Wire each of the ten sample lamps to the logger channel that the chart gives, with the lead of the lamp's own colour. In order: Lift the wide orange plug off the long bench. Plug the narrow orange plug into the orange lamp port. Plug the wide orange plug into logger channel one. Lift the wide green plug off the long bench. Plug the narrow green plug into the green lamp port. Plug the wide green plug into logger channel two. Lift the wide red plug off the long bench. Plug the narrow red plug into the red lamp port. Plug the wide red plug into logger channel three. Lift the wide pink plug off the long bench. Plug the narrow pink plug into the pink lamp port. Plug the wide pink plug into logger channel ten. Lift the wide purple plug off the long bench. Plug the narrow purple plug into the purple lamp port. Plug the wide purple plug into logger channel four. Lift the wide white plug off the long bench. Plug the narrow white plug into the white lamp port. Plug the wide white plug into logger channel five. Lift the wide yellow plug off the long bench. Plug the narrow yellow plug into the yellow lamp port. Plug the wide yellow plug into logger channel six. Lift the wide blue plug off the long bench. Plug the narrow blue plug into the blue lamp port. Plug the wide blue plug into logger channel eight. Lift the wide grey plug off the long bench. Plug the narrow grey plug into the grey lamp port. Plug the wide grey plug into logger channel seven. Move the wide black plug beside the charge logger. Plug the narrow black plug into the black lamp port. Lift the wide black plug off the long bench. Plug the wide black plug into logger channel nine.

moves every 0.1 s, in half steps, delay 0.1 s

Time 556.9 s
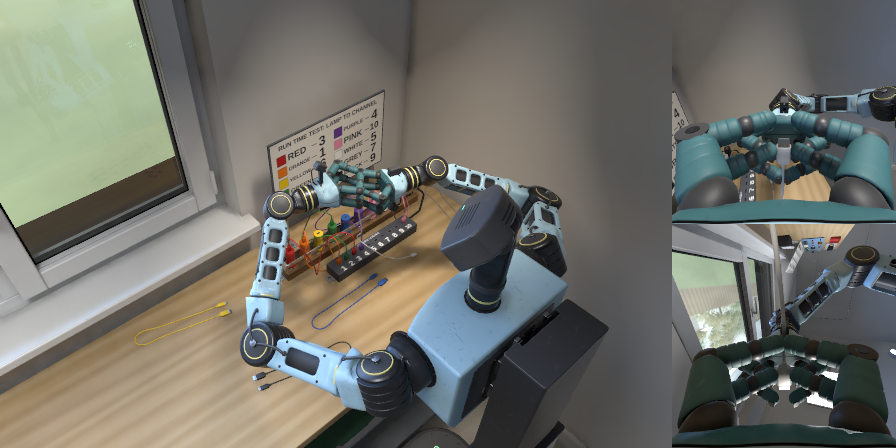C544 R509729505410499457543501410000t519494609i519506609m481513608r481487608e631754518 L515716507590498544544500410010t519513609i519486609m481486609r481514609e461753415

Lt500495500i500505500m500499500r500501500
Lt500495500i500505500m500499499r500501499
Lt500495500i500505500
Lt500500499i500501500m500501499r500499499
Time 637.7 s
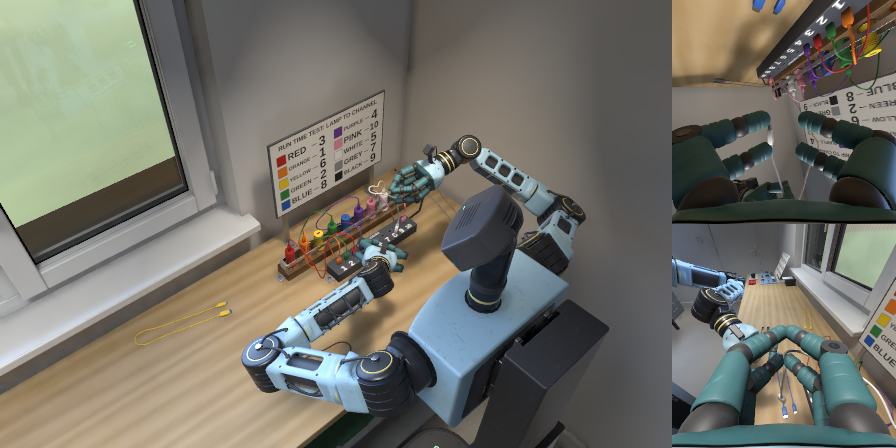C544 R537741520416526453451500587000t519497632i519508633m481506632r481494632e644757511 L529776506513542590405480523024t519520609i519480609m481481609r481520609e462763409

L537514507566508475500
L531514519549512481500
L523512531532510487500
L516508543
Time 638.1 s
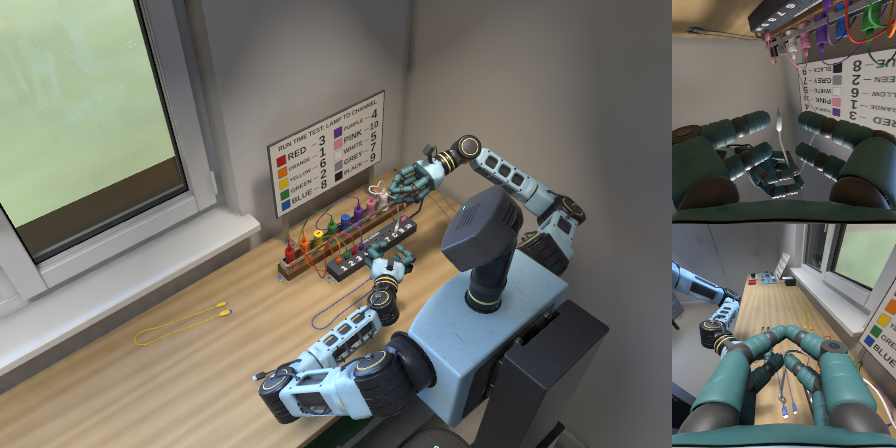C544 R537741520416526453451500587000t519497632i519508633m481506632r481494632e644757511 L534776508517506598403486518024t519520609i519480609m481481609r481520609e470780400

L511506548
L506502541
L503502530
L501500515500500500500
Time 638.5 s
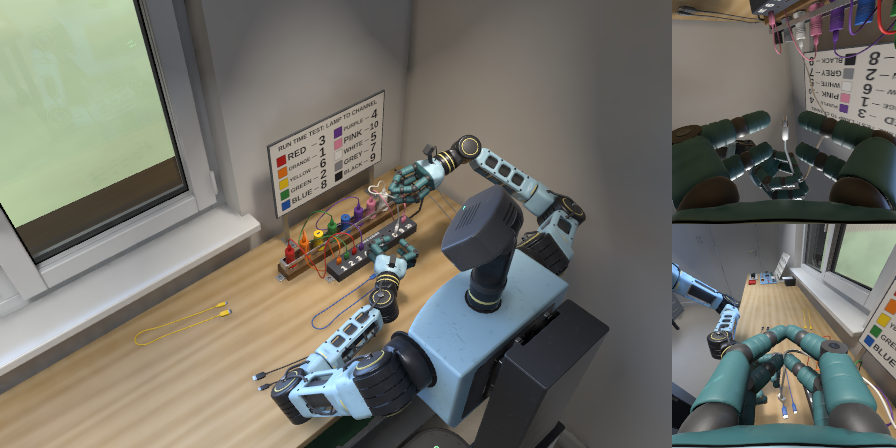C544 R537741520416526453451500587000t519497632i519508633m481506632r481494632e644757511 L537777515520498598403487519024t519520609i519480609m481481609r481520609e475784403

L501500506
hold
hold
hold
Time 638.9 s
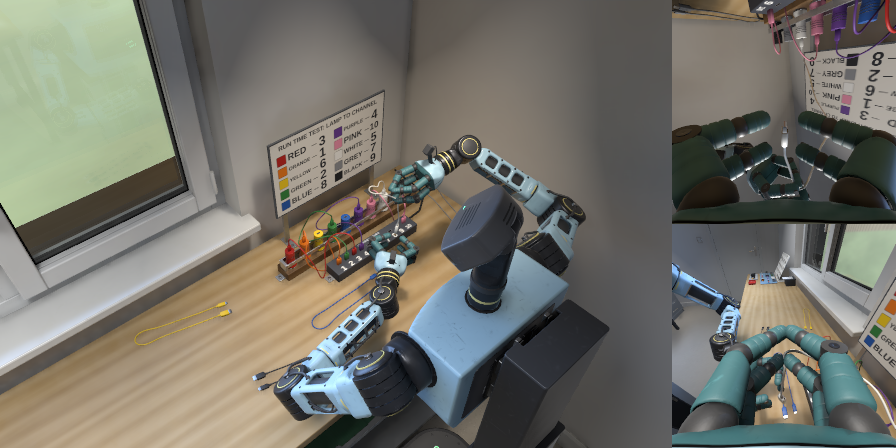C544 R537741520416526453451500587000t519497632i519508633m481506632r481494632e644757511 L537777517520498598403487519024t519520609i519480609m481481609r481520609e476784405

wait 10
L500498500
L500498504
L502498513
L505498520
L505500524
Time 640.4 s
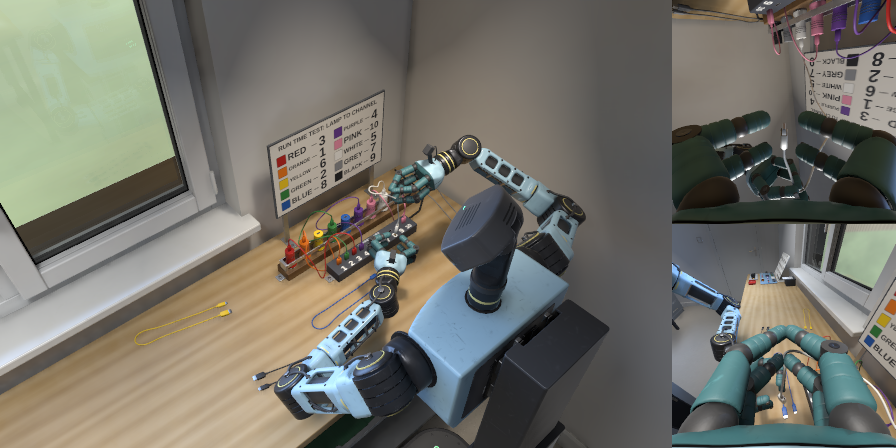C544 R537741520416526453451500587000t519497632i519508633m481506632r481494632e644757511 L537777518520498598403487519024t519520609i519480609m481481609r481520609e477784406

L506500526
L503500521
L502498514
hold
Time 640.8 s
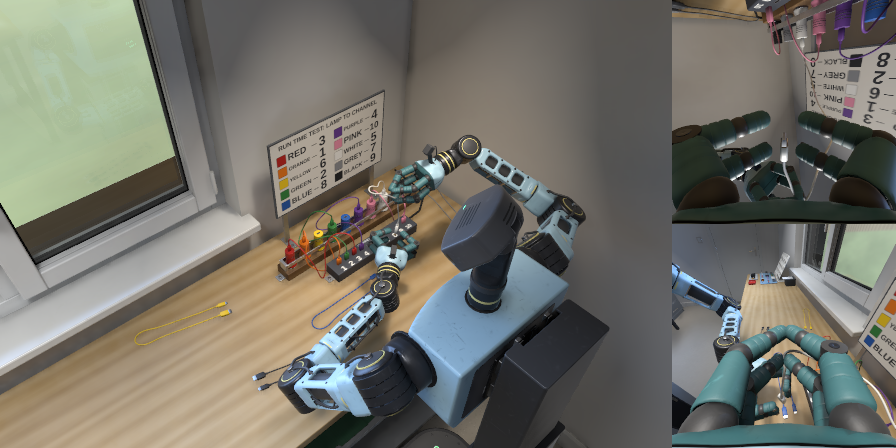C544 R537741520416526453451500587000t519497632i519508633m481506632r481494632e644757511 L538777522520498598403487519024t519520609i519480609m481481609r481520609e479783409

L501498502
hold
Lt500495500i500505500m500505500r500495500
hold
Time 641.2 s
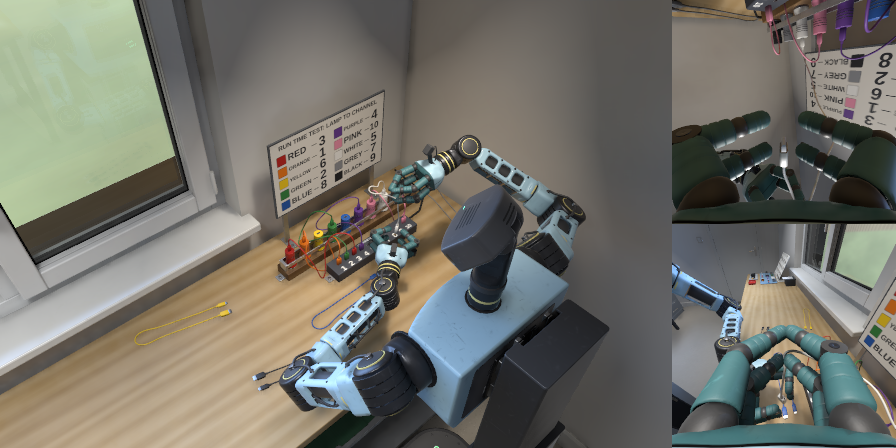C544 R537741520416526453451500587000t519497632i519508633m481506632r481494632e644757511 L538777524520498598403487519024t519520609i519480609m481481609r481520609e479783410

Lt500495500i500505500m500505500r500495500
Lt500495500i500505500m500505500r500495500
Lt500495500i500505500m500505500r500495500
Lt500495500i500505500m500505500r500495500
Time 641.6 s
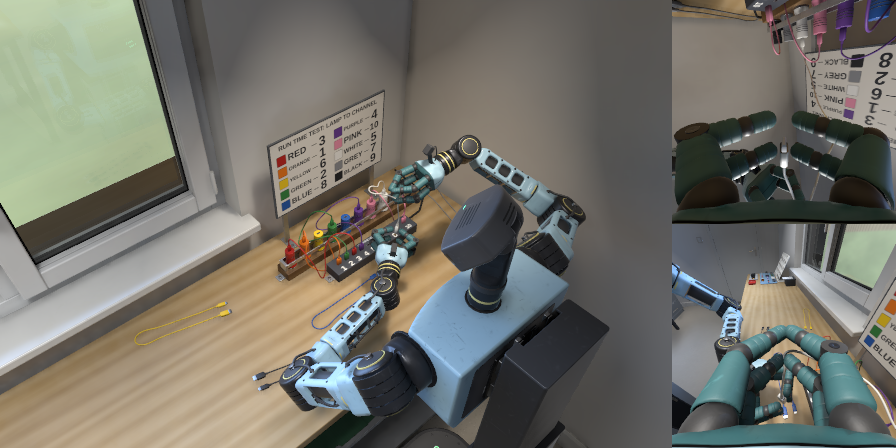C544 R537741520416526453451500587000t519497632i519508633m481506632r481494632e644757511 L538777524520498598403487519011t519513609i519486609m481486609r481514609e479783410

Lt500495500i500505500m500505500r500495500
Lt500495500i500505500m500501500r500499500
Lt500495500i500505500r500501500
Lt500499500i500501500m500502499r500499499
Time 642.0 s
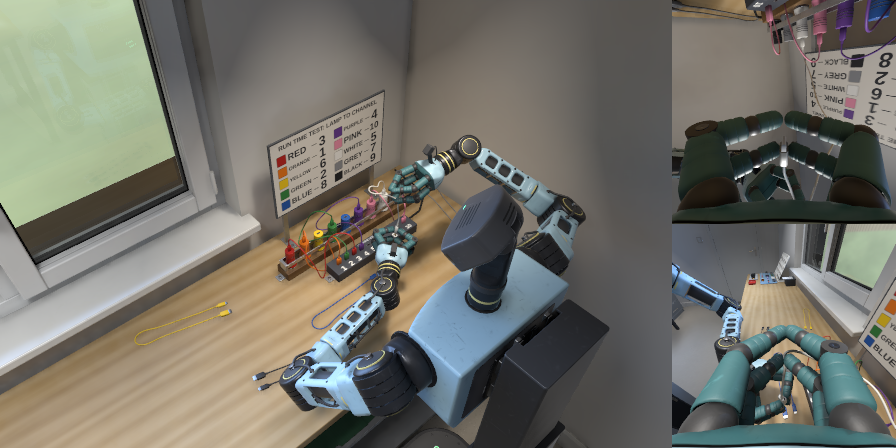C544 R537741520416526453451500587000t519497632i519508633m481506632r481494632e644757511 L539777524520498598403487519000t519507609i519492609m481489610r481511610e479783410

Lt500499498i500502498m500505497r500496497
Lt500500498i500501498m500504498
Lt500499498i500502497m500505497r500495497
Li500502498m500504497
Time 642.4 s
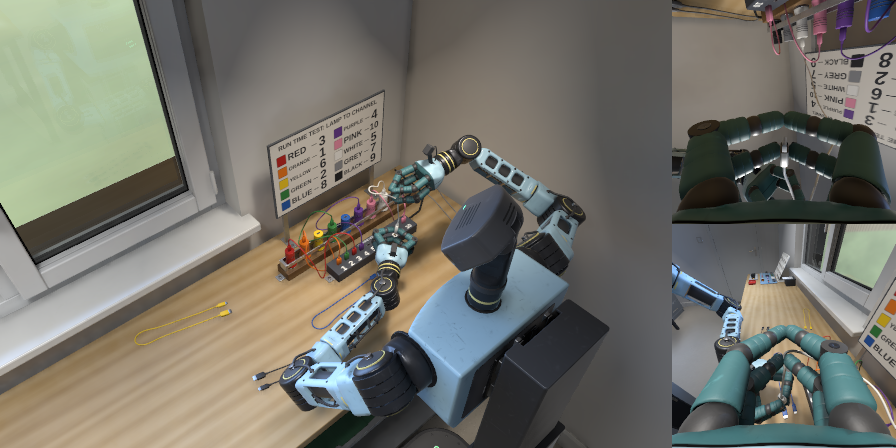C544 R537741520416526453451500587000t519497632i519508633m481506632r481494632e644757511 L539777524520498598403487519000t519507608i519493608m481490610r481511609e479783410

Li500501499m500503498r500496498
hold
hold
Lr500497498
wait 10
Ri500482491
Rt500504497i500490494m500492495r500508495
Rt500490499i500504497m500507498r500494498
Rt500483499i500515498m500517499r500484499
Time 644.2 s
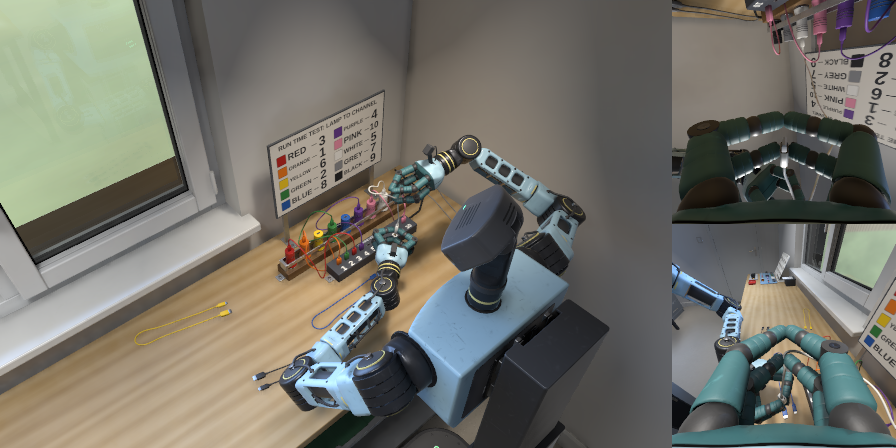C544 R537741520416526453451500587000t519496632i519508632m481506632r481493632e644757511 L539777524520498598403487519000t519506608i519493608m481490609r481511609e479783410

Rt500481500i500516500m500519500r500482500
Rt500487500m500516500
Rr500493500
Rm500505500r500498500
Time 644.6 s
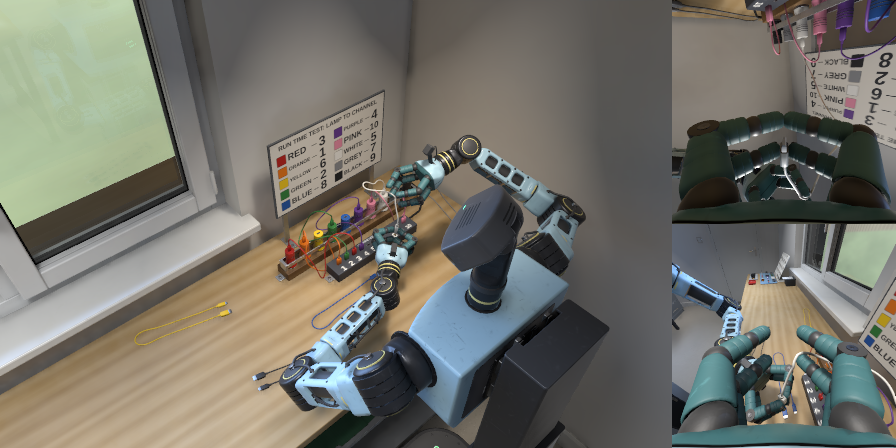C544 R537741520416526453451500587028t519478631i519522631m481524631r481477631e644757511 L538777524520498598403487519000t519506608i519493608m481490609r481511609e479783410

R501498497i500501500
R506498499m500501500
R516500501500502500500
R532502507500504500500m500499500
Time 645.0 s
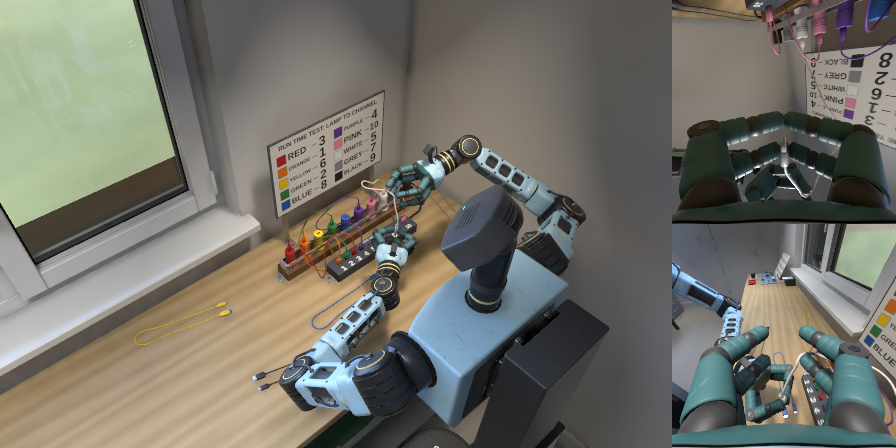C544 R537741520416525453451500587030t519477631i519523632m481526631r481476631e644757511 L538777524520498598403487519000t519506608i519493608m481490609r481511609e479783410

R547502511502506499500
R560504514502508499500m500498500
R562506515502508499500m500498500
R558514515500510500500e540510463 L497498499502492499500e506504504
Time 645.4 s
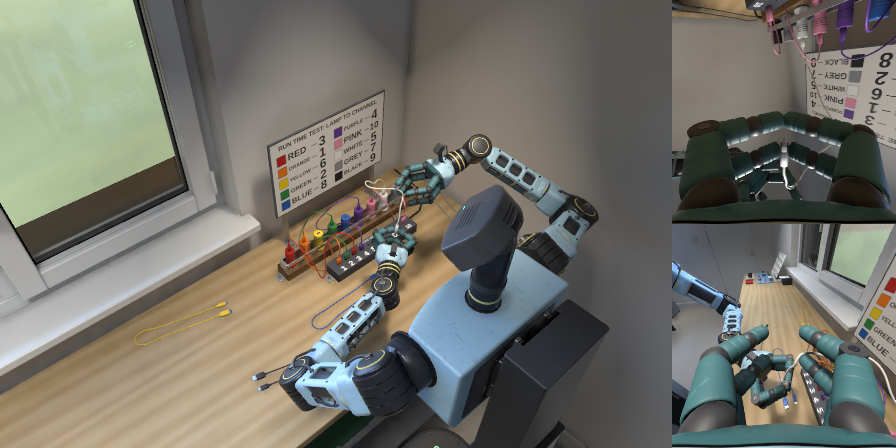C544 R545741523414526456454500589030t519477631i519523632m481525631r481476631e650755508 L539777524520498598403487519000t519506608i519493608m481490609r481511609e479783410

R548522513501512502500 L494498501503484496500
R535540512499516503500 L491498504506468490500
R522552509499520503500 L486498507509454487500
R508560507497522504500 L484496508510442484500
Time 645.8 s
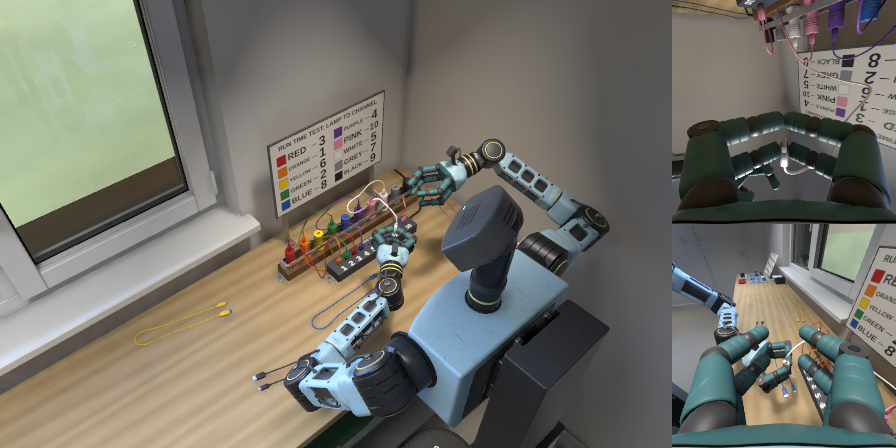C544 R552745525411525462461500592030t519477631i519523632m481524631r481476631e656758502 L537777524510496599401489510000t519506608i519493608m481490609r481511609e481785411

R497560504499520503500 L482494509512438483500
R484554499499516503500 L485496505511446486500
R472546491 L488496503508458489500
R461538488 L493498499504474494500
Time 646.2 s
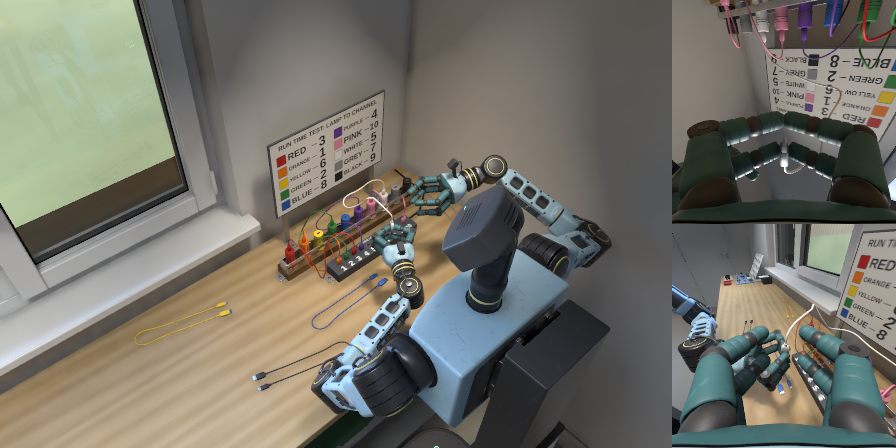C544 R551755526407522471470500596030t519477631i519523632m481524631r481476631e657766495 L534777526480491598402498480000t519506608i519493608m481490609r481511609e496792413

R457530485
R465522486
R474516488
R485508492
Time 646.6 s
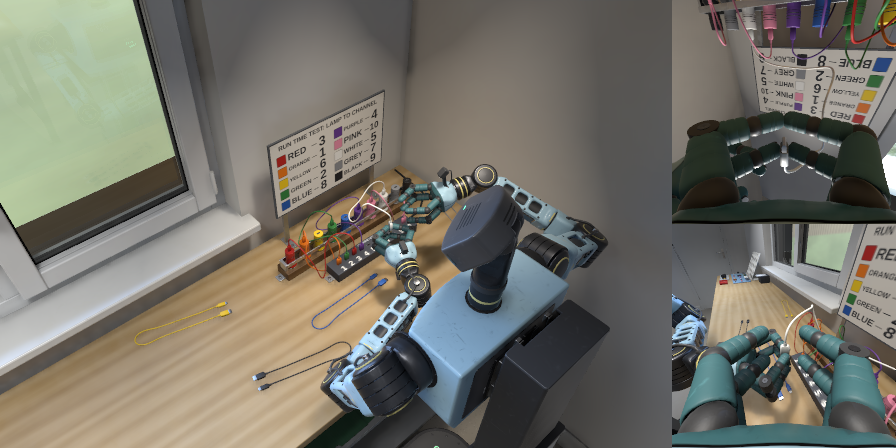C544 R545760525407522472471500596030t519477631i519523632m481524631r481476631e656767496 L533777526472491596404500472000t519506608i519493608m481490609r481511609e502793414

hold
hold
hold
hold
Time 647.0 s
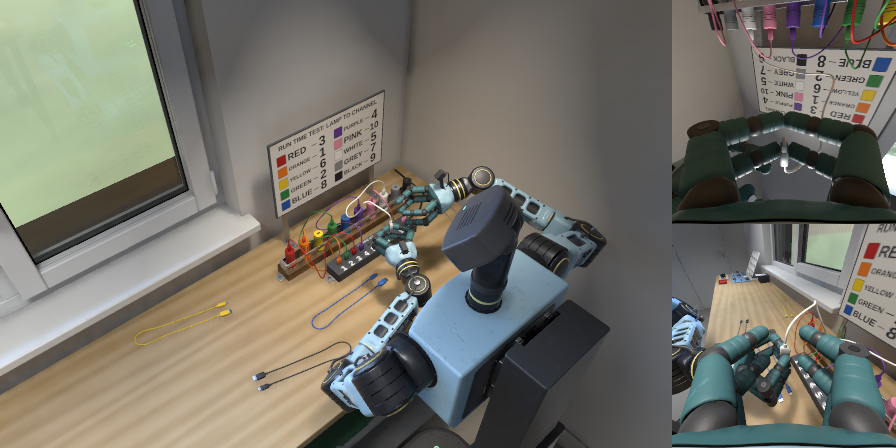C544 R544760524407522472472500596030t519477631i519523632m481524631r481476631e655767496 L533777526472491595404500472000t519506608i519493608m481490609r481511609e502793414

hold
hold
R498498496
hold
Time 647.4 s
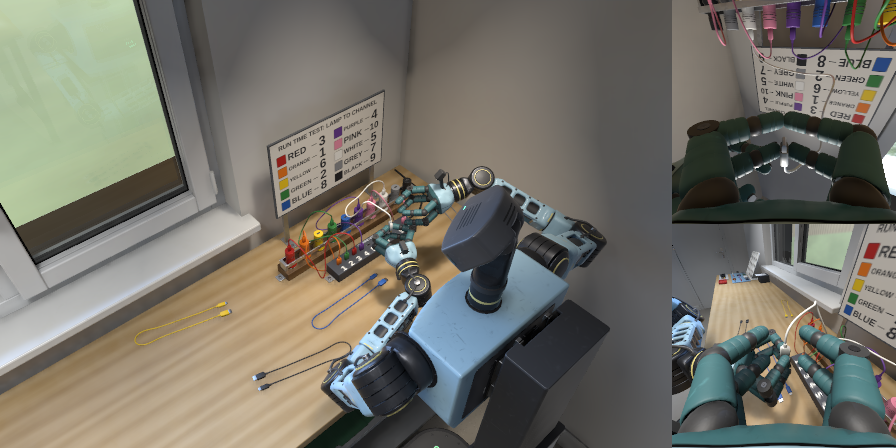C544 R544760524407522472472500596030t519477631i519523632m481524631r481476631e655767496 L533777526472491595404500472000t519506608i519493608m481490609r481511609e502793414

hold
R500498496
hold
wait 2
R494500496
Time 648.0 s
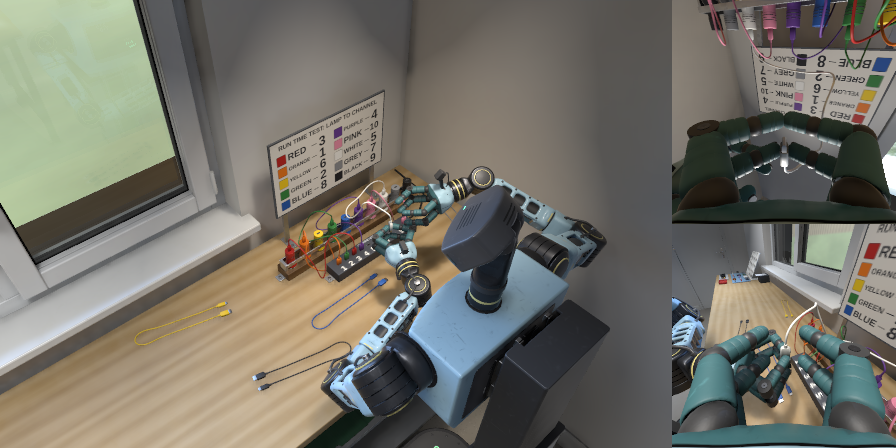C544 R544760524407522472472500596030t519477631i519523632m481524631r481476631e655767496 L533777526472491595404500472000t519506608i519493608m481490609r481511609e502793414

R486502493499500498500
R473504490497500499500e491490518
R464506488496500497500
R461506488
